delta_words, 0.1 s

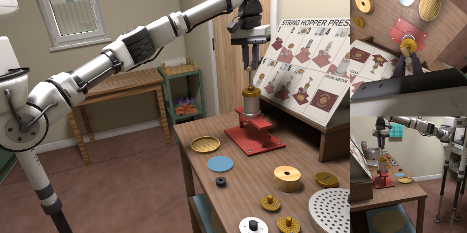R 222 191 764, 0 100 0, -80 0 61, 17. Base. Camera 467, -6 40 92, 99 15 0

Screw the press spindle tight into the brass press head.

R right 0 cw 7 close 17 B500500500
